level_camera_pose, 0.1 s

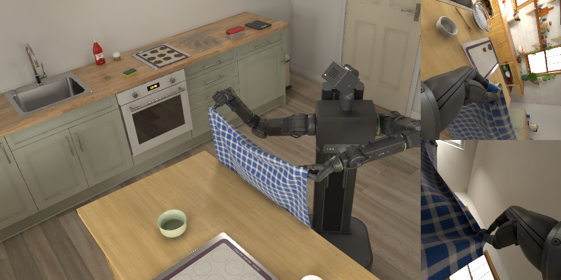R -80 955 1688, -65 16 -74, 38 -78 -50, 0, tips 14 33 103, 14 46 104, 5 38 53, -8 36 47, -18 35 43. L 252 1004 1236, -93 -11 35, 35 -57 74, 0, tips 12 -35 105, 15 -44 106, 5 -38 53, -9 -36 47, -18 -35 43. Camera 2217, -6 56 83, 99 10 0
R480739672435516426538422450000t500500500i500500500m500500500r500500500l500500500 L563751559407489535535443574000t500500500i500500500m500500500r500500500l500500500

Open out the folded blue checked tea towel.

R470742665436523427536424445000t500508497i501492497 L554753552405486527530443576000t503481492i502517492
